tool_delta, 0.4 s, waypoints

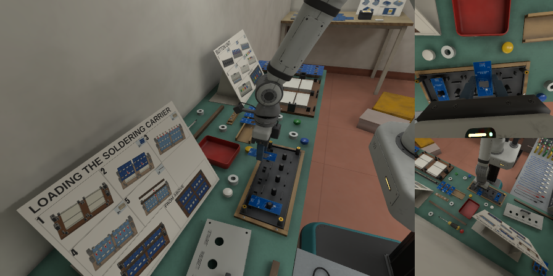R 147 495 551, 0 100 1, 44 0 90, 38. Base. Camera 1370, -4 61 79, 100 6 0

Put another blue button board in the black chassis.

R456425502501500500494
